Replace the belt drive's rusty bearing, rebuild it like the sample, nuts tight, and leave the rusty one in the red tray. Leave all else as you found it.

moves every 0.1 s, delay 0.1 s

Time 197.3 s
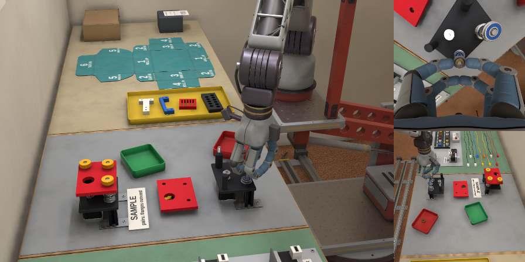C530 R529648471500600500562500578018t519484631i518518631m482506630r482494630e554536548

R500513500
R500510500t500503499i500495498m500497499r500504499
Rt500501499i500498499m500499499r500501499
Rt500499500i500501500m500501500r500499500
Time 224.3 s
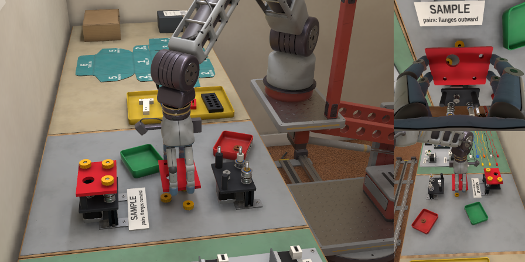C530 R487647476500600500485500599110t519437648i518563647m482563647r482437647e533545548

R531471505
R538483506
R543493507
R545499508
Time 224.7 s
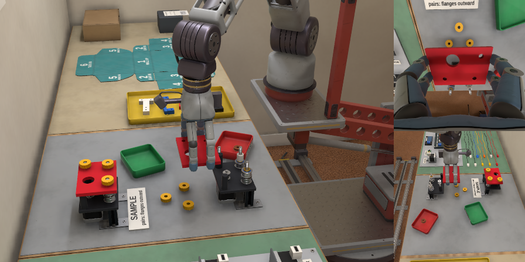C530 R499635478500600500485500599110t519437648i518563647m482563647r482437647e542536554

R539505507
R531507505
R518509503
R509508501
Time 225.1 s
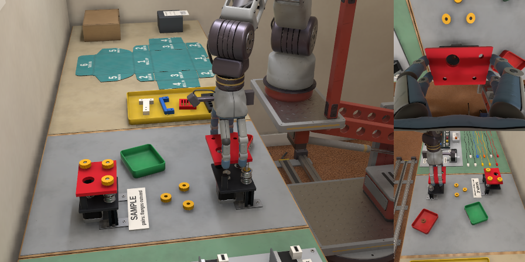C530 R516636481500600500484500599110t519437648i518563647m482563647r482437647e550530558

R502505500
hold
hold
hold
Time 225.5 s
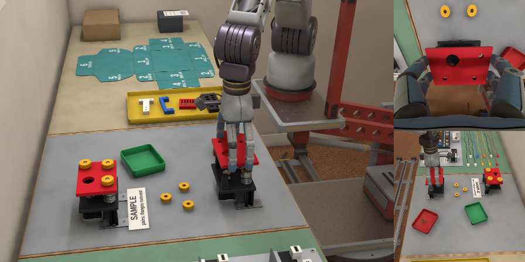C530 R518638481500600500485500599110t519437648i518563647m482563647r482437647e551530557

R500501500
R500502500
R499503500
R499503500500501501500
R500503500
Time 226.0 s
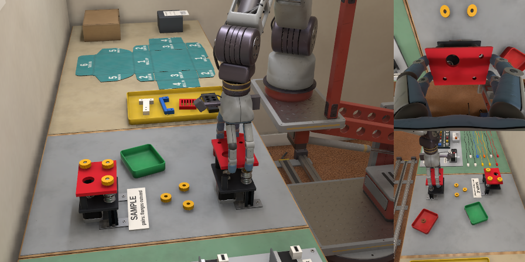C530 R518639481500600500484500599110t519437648i518563647m482563647r482437647e551531557

R500502500500500500500
R500502500
R500502500
R500502500
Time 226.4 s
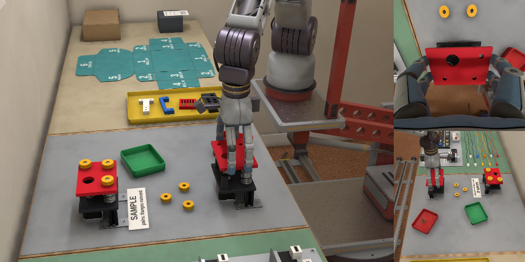C530 R518640481500600500485500599110t519437648i518563647m482563647r482437647e550531556

hold
hold
R500500500t500516502i500472502m500471502r500531502
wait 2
R500504500
R500508500
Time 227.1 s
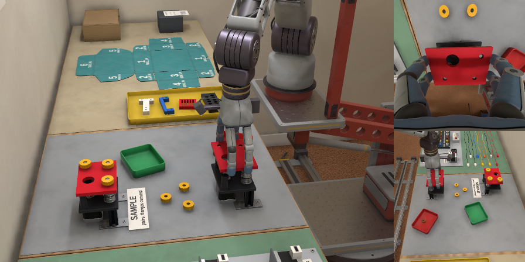C530 R518641481500600500485500599110t519437648i518563647m482563647r482437647e550531556

R500509500
R500507500t500512502i500479503m500478503r500523503
R500505500t500504501i500493502m500493502r500508502
Rt500499500i500501500m500501500r500499500
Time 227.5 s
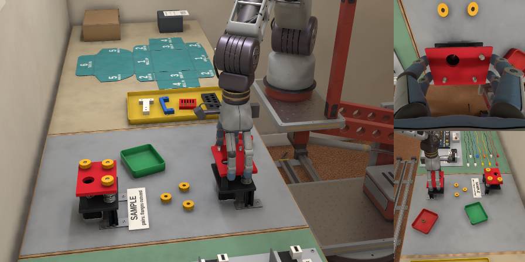C530 R518644481500600500485500599111t519437648i518563647m482563647r482437647e550532555

hold
Rt500499500r500499500
Ri500501500m500501500
Rt500497500i500503500m500503500r500497500
Rt500494500i500506500m500506500r500494500
Rt500495499r500495500
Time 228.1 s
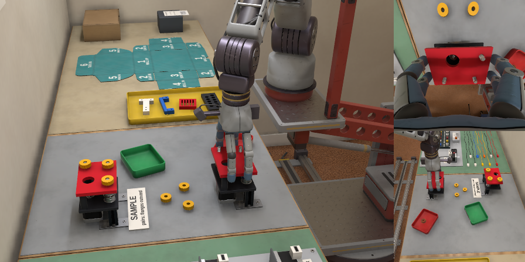C530 R518644481500600500485500599117t519434647i518566647m482566647r482434647e550532555

hold
hold
hold
R500496500
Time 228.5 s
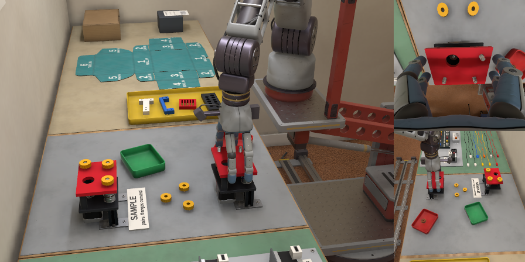C530 R518644481500600500485500599126t519429647i518571647m482571647r482429647e550532555

R500491500t500503500i500499500m500498500r500502500
R500484500t500506500i500495500m500495500r500505500
R499481499500499500500t500509500i500492500m500492500r500508500
R494484500500494500500t500510500i500490500m500490500r500510500
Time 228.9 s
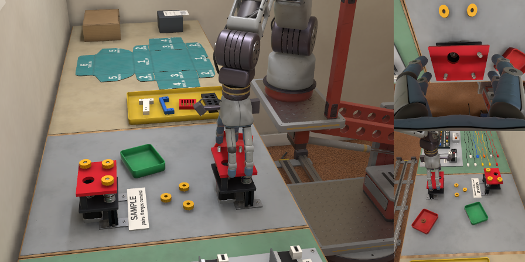C530 R518640481500600500485500599119t519433647i518568647m482568647r482432647e550531556

R487491500500486500500t500509500i500490500m500489500r500511500
R478495500500476500500t500506500i500489500m500489500r500511500
R472497500500467500500t500505500i500489500m500489500r500511500
R470499501501462500500t500505500i500489500m500489500r500511500
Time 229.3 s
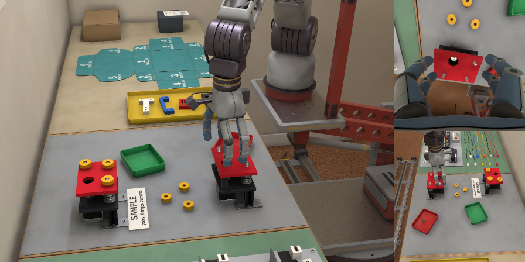C530 R511636481500600500460500592096t519444647i518555647m482555647r482445647e549531557

R470499501500460500500t500506500i500489500m500489500r500512500
R470500500500458499500t500507500i500489500m500488500r500512500
R471501500500458499500t500508500i500489500m500488500r500512500
R472503499500458500500t500508500i500489500m500488500r500511500
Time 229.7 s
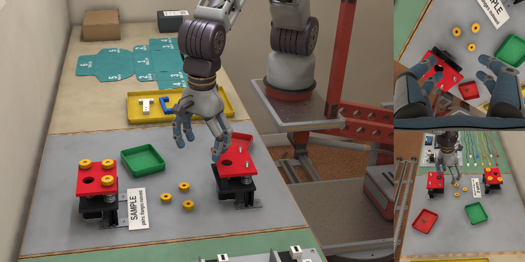C530 R498635481500600500415500553076t519451647i518543647m482542647r482459647e542534556

R473504499500458500500t500509500i500488500m500488500r500512500
R474507498500458500500t500508500i500488500m500488500r500512500
R475510497500458500500t500509500i500488500m500490500r500511500
R476514496499458500500t500510500i500494500m500495500r500505500
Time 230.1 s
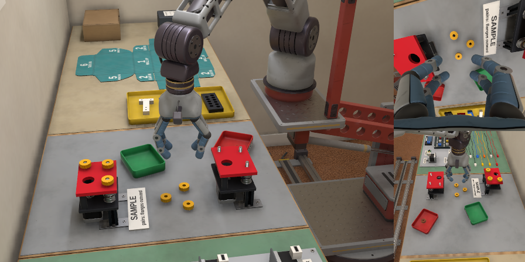C530 R488637481500600500400500502055t519460647i518531647m482529647r482471647e536539554

R479516495500458499500t500511500i500495500m500496500r500504500
R482519495500458500500t500511500
R485522494500458500500t500502499i500494498m500494498r500506498
R487525495499458500500t500507498i500487496m500487496r500513496
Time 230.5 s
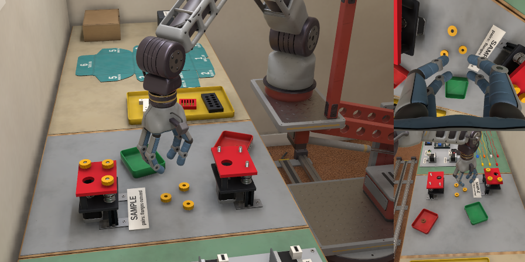C530 R478645479500600500422500438033t519474647i518523647m482523647r482477647e530546550

R489527494500459499500t500502500i500501500m500501500r500499500
R493525495500465500500t500505499i500496499m500497499r500503499
R496523496500473500500t500500501i500507502m500507502r500493502
R499516498499482500500
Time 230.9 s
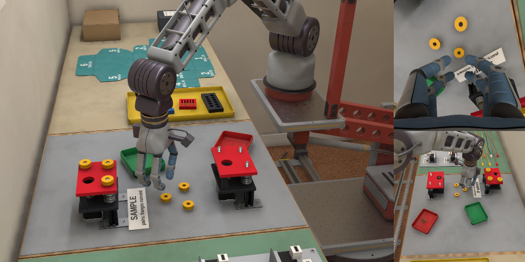C530 R474656476500600500466500406024t519478646i518518645m482518645r482482645e525553546

R500511499500490500500
R500505499500496500500
hold
hold
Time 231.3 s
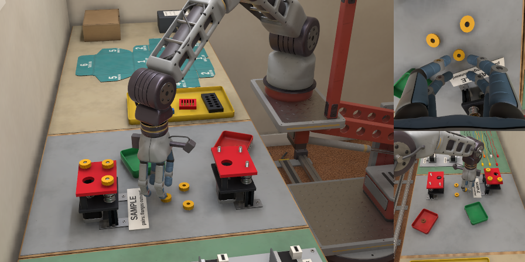C530 R474660476500600500479500402029t519477646i518522647m482522646r482478646e524556544

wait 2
R500503500
R500507501
R500512501
R500513500
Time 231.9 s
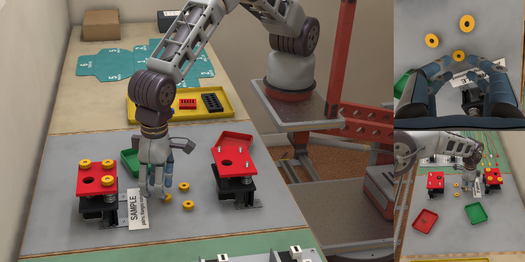C530 R474661476500600500479500402029t519477646i518522647m482522646r482478646e524557544

R500512500
R501508500
hold
hold
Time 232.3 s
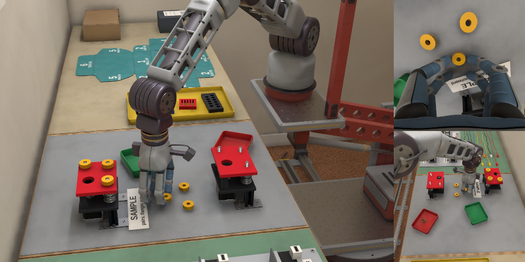C530 R474666476500600500479500402029t519477646i518522647m482522646r482478646e523558543

Rm500501501
Rt500501500i500498500m500500501r500501500
Rt500505500i500495500m500497501r500505500
Rt500508500i500491500m500493501r500508500
Rt500505500i500495500m500490501r500505500
R500503501t500499500i500500499m500496500r500505500
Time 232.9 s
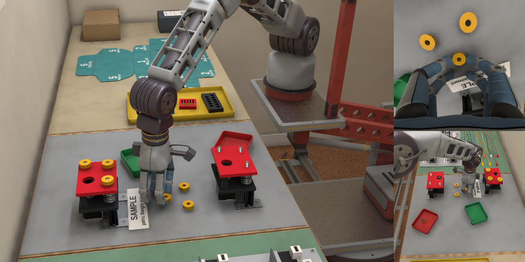C530 R474665476499600500479499402023t519481647i518519647m482521646r482482646e523558543

Ri500500499m500496500r500504500
Rt500505499i500493498m500496499r500504499
Rt500511497i500486496m500489496r500510496
Ri500486496
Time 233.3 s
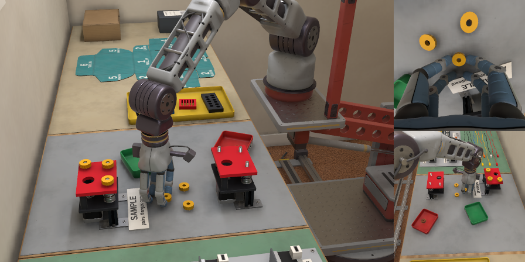C530 R474666476500600500479500402023t519480647i518519647m482514647r482487646e523559543

hold
Ri500486495m500496498
Rt500510496i500485495
Rm500496498r500504498
R500499500
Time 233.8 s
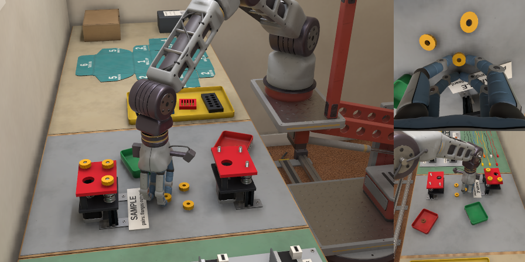C530 R474666476500600500479500402020t519482647i518518647m482506643r482493644e523559543

R500493500t500511496i500484494m500495498
R500486499500498500500r500505498
R501476498500489500500i500483494
R502470496500478500500m500494498
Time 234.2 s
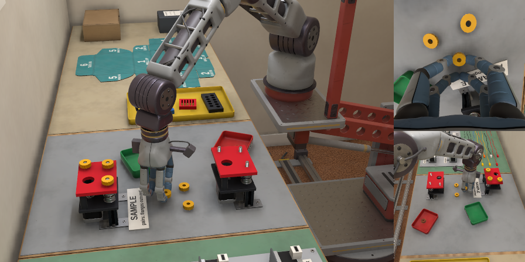C530 R474662476500600500482500402020t519482647i518518647m482506643r482493643e524557543

R505463495500467500500i500482493m500494497r500506497
R509461493500459499500t500512496i500481493m500493497r500507497
R514463493500455499500t500514495i500479492m500491496r500509496
R519469493500454500500t500515494i500478491m500490495r500510495
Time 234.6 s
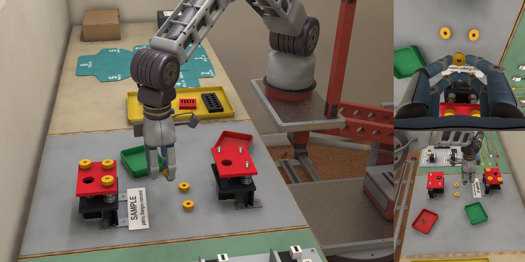C530 R477646473500600500532500405020t519482647i518518647m482506643r482493643e527552546

R524474494500454500500
R528478495500454499500
R532483495500454499500
R535488496500454499500
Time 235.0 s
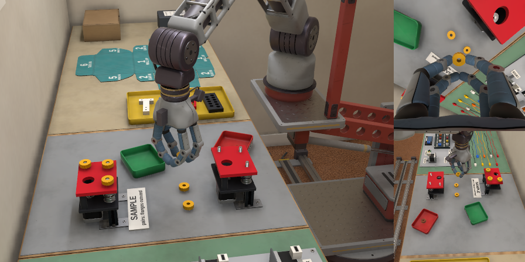C530 R488636471500600500584500446020t519482647i518517647m482505643r482494643e534545548

R537493498500454500500
R538496499500454500500
R540498500500454499500
R542500501500454499500
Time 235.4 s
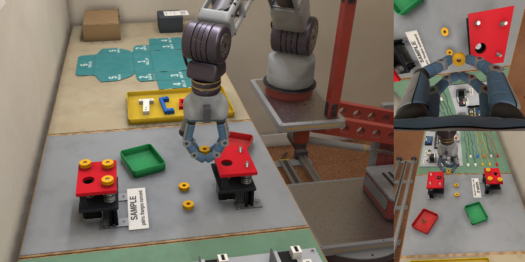C530 R504633470500600500599500511020t519482647i518517647m482505643r482494643e542539549

R544502503500455499500
R544503503500457500500
R538504503500465500500
R531506503500474499500
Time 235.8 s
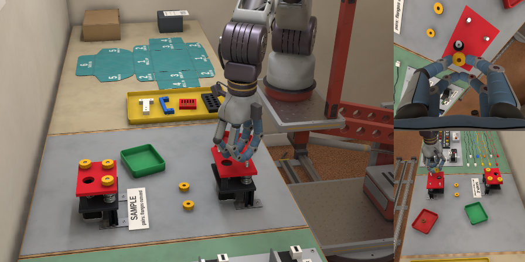C530 R522634471500600500573501569020t519482647i518517647m482505643r482494643e551534552

R518508502500485499500
R509507501500493500500
R503505500500497500500
hold
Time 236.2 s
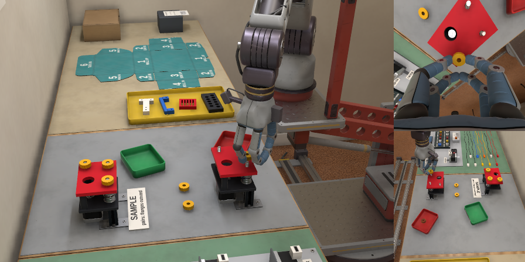C530 R529637472500600500558500582020t519482647i518517647m482505643r482494643e555533552

hold
hold
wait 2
R500501500500498500500
R500502500
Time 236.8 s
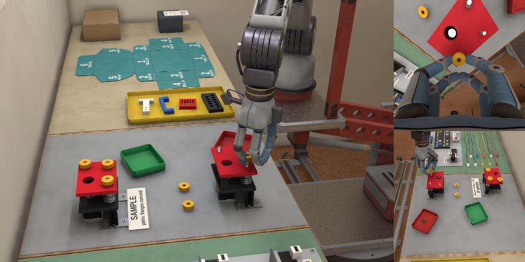C530 R529637471500600500557500582020t519482647i518517647m482505643r482494643e555533552

R500503500
R500503500
R500502500
R500502500
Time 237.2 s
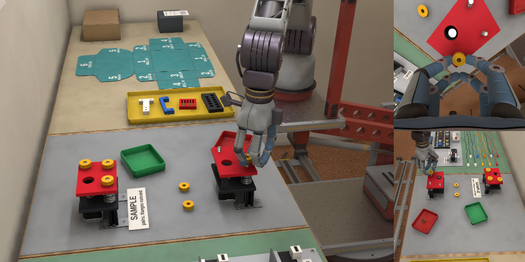C530 R529638471500600500556500583020t519482647i518517647m482505643r482494643e555533552

R500502500
R500503500
R500503500
hold
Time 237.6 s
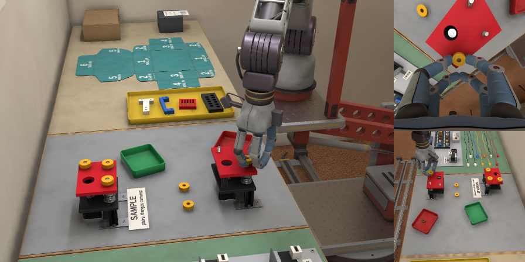C530 R529639471500600500556500583020t519482647i518517647m482505643r482494643e555533551

hold
hold
R498500499500514500500
R496501497500531500500
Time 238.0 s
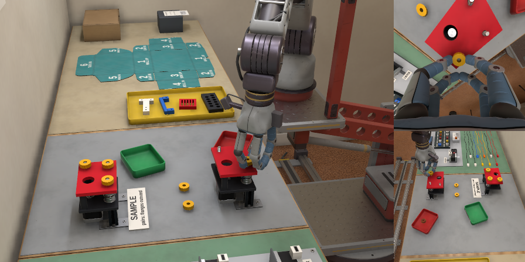C530 R529640471500600500557500582020t518482647i518517647m482505643r482494643e555534551

R494501496501546501500
R492500496501555501500
R491500497500559501500
R490500499500559500500
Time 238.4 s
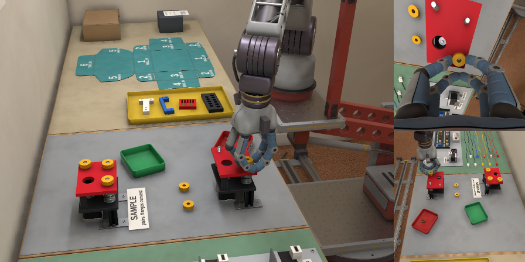C530 R527640470500600500596500526020t518482647i518518647m482505643r482494643e554535550

R490500501500559500500
R491500503500560501500
R492500505500560501500
R493500507500559501500
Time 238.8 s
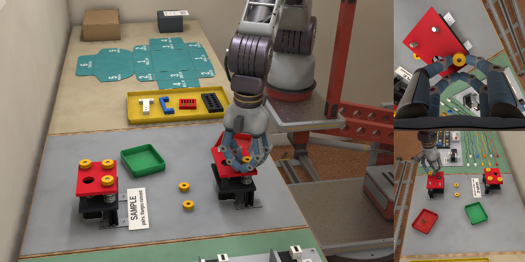C530 R523640470500600500588500453019t518482647i518518647m482505643r482494643e552536550

R494500508500559500500
R496500509500559500500
R498500509500560501500
R500500509501560501500
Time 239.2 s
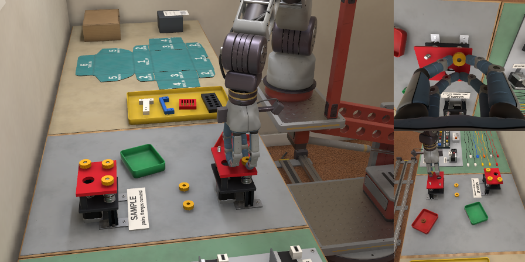C530 R521640473500600500510500400019t518482647i518518647m482505643r482494643e551534552

R502500509500559500500
R504500508500559500500
R506500507500559501500
R507501506500559501500
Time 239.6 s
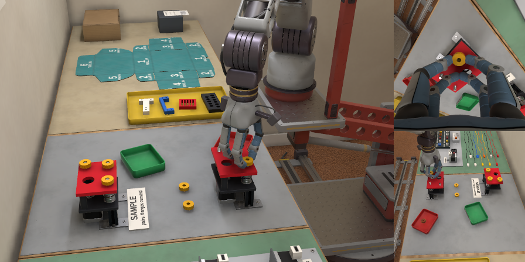C530 R522640477500600500430500428019t519482647i518517647m482505643r482494643e552532554

R508500504500560501500
R509500502500560500500
R509501500500559500500
R509500498500559501500
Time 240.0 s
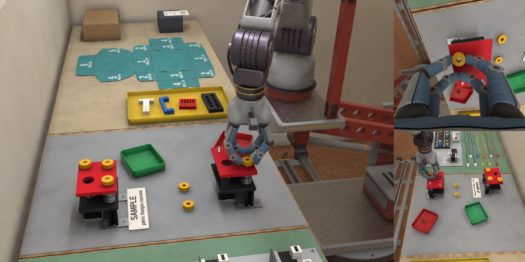C530 R526640479500600500400500507019t519482647i518517647m482505643r482494643e554531555

R508500496500560501500
R507500495500560500500
R506501493500560500500
R504501492500558501500t500512496i500484494m500493497r500507497
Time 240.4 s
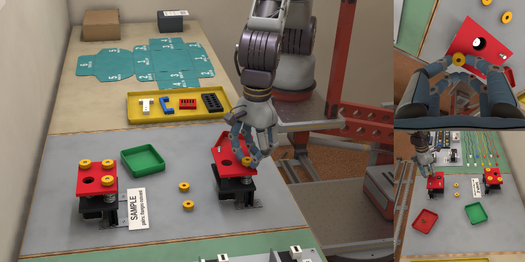C530 R529640477500600500441500581019t518482647i518517647m482505643r482494643e555531555

R502500493500550501500t500504499i500494498m500497499r500503499
R501500494500540500500t500499500i500501500m500501500r500499500
R500500496500523500500
R500501499500509500500i500501500m500501500r500499500
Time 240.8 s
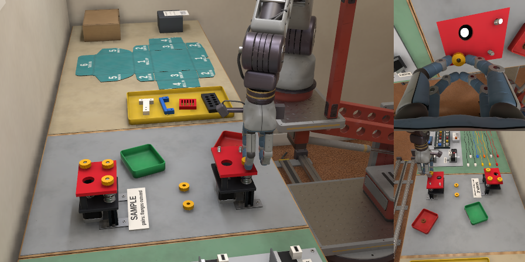C530 R530640474500600500504500600023t518480647i518519647m482506644r482493644e556532553

Rt500499500m500501500r500499500
R500500500t500497500i500503500m500503500r500497500
Rt500495499i500504500m500509501r500491501
Rm500512502r500489502
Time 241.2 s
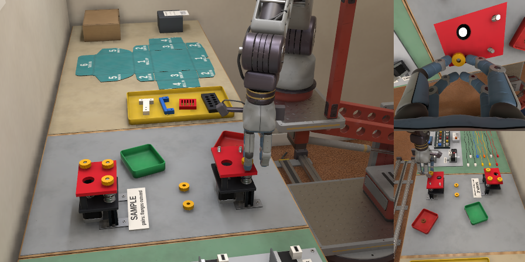C530 R530640474500600500507500600026t518478647i518520647m482508644r482491644e556532553

Rt500499499m500511502r500490502
R500500501500495500500t500502500m500508502r500493502
R499500503500481500500
R498500505500466500500
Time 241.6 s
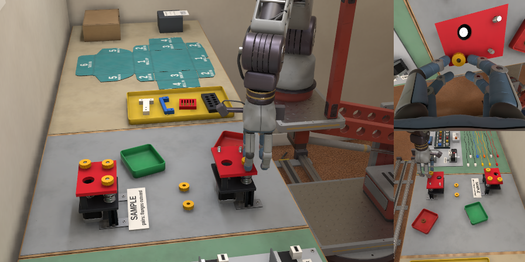C530 R530640474500600500501500600031t518476646i518523647m482520646r482480646e556532553

R497500506500453499500
R495500505500445499500m500501500r500499500
R493500504500441500500
R493500502500440500500
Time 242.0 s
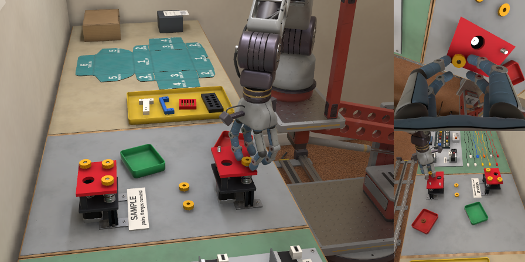C530 R528640476500600500436500577030t518477646i518523647m482522646r482478646e555531554

R493500499500440499500
R494500497500440499500
R496500496500441500500
R497500495500441500500t500502500i500497499m500498500r500502500
